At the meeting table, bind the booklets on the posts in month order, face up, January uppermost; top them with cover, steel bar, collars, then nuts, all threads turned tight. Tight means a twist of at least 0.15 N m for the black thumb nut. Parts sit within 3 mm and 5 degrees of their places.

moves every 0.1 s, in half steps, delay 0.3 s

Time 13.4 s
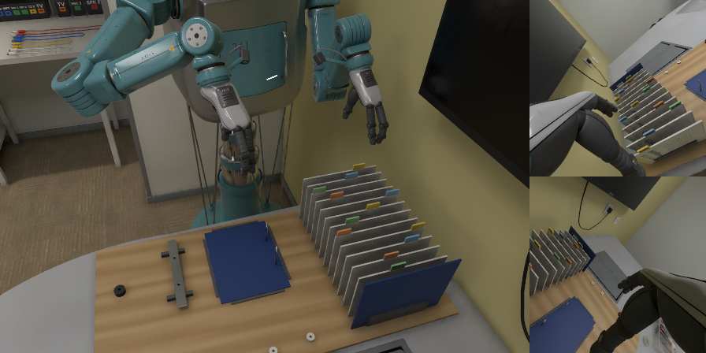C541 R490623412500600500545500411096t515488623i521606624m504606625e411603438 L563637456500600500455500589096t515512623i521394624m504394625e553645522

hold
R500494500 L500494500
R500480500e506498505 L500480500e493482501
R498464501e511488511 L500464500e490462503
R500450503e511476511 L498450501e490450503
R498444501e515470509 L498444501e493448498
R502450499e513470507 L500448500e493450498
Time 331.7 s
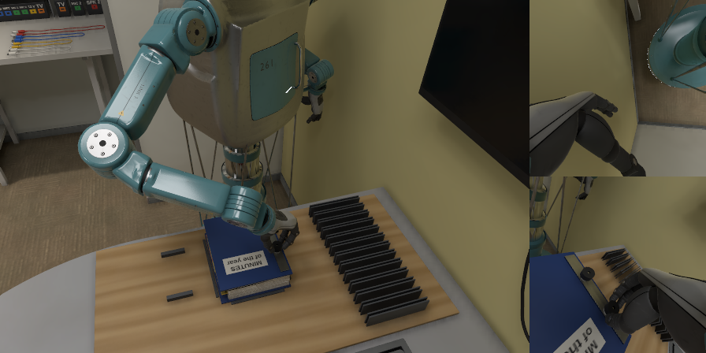C541 R513688405499600499584502554017t514531624i524564625m507562625e427619408 L540702581447559561435425515096t515512623i521394624m504394625e507634609

R502500503499612498500
R501500502499616498500t504514496i499495498m499496498
R503500500499612498500t502506498i500498499m500498499
R503500500499604498500t500499500i500501500m501500500
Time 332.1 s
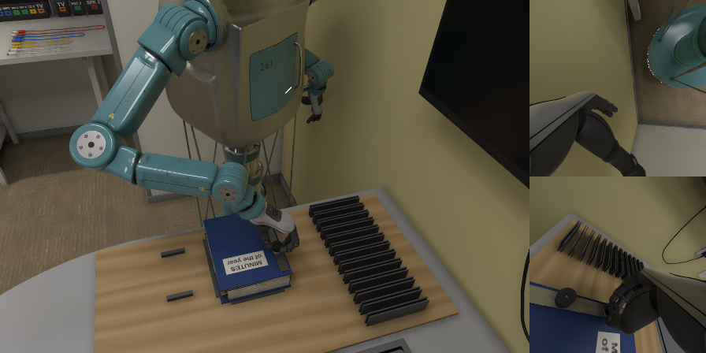C541 R513688406499600500597501476017t513530624i524562625m507562624e419630422 L540701581447559561435425515096t515512623i521394624m504394625e507634609

R503498500497574500500m500501500
R501498502498534501500t500499500i500502500m500502500
R501500502t501499500i500503500m500502500
R501500502500502500500t501498500i500503500m500502500
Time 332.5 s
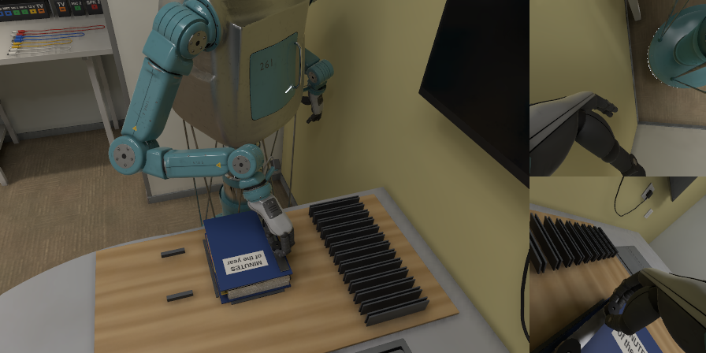C541 R513688406500600501551501414019t513528624i524563625m507562624e430651445 L540702581447559561435425515096t515512623i521394624m504394625e507634609

Rt501498500m500502500
R502500499t501499500
R500500497499472498500m500501500
R499500498500432500500t501500500i500501500m500501500
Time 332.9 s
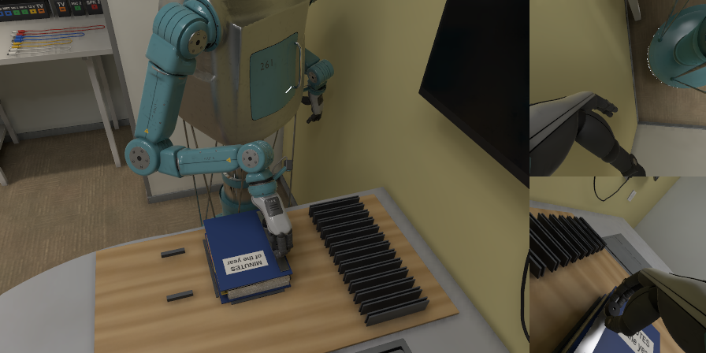C541 R513688406500600500538500407024t513526624i524566625m507565625e434654449 L540701581447559561435425515096t515512623i521394624m504394625e507634609

R497500500500404500500t501500500
R500500500502392499500m500501500
R501500502502388499500t501500500
R500498500502392499500
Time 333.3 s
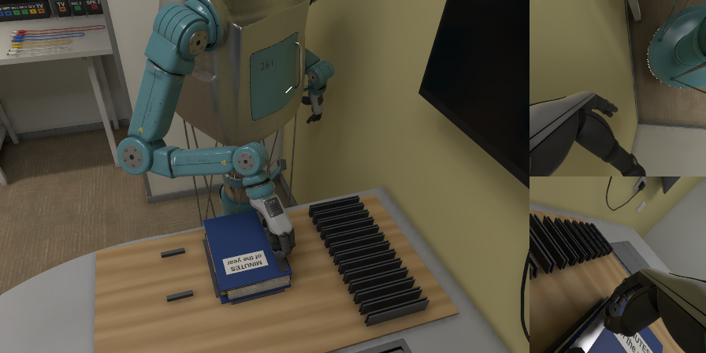C541 R513688406499600500557500418026t514525624i524567625m507566625e429650444 L540702581447559561435425515096t515512623i521394624m504394625e507634609

R499498498502396499500e511394393
R498498497502402499500e532418414
R498498494502404499500
R499498496502398499500
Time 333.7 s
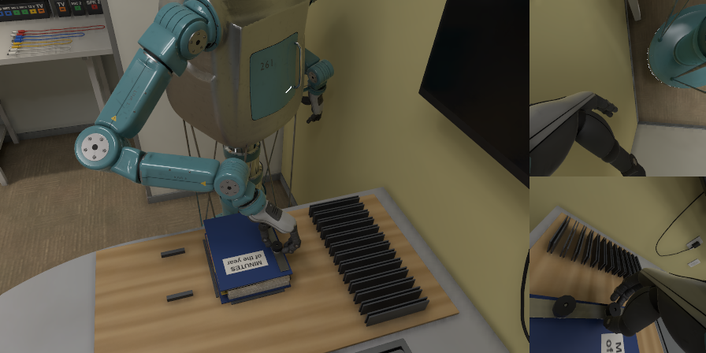C541 R513688406499600500598501482027t515525624i524567625m507567625e419629420 L540702581447559561435425515096t515512623i521394624m504394625e507634609

R503498500502388499500
R503498500502384499500
R503500500502384499500
R500500500500384500500
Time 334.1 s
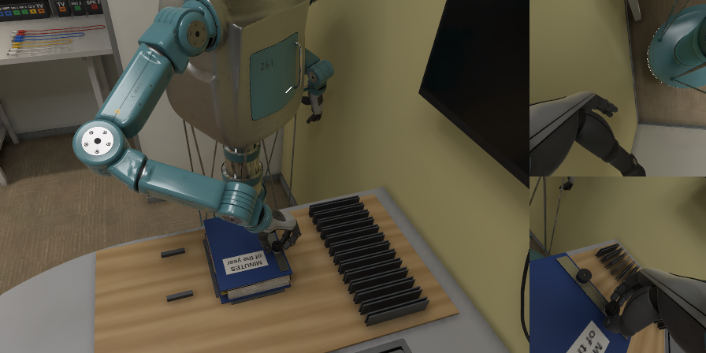C541 R513688405499600499591501542027t515525624i524567625m507567625e428620408 L540702581447559561435425515096t515512623i521394624m504394625e507634609

R500500500498386501500t500503500i500498500m500498500
R500500500498392501500t500505500i500497500m500496500
R502500499498416501500i500497500
R499500498498488501500t500504500i500496500m500497500
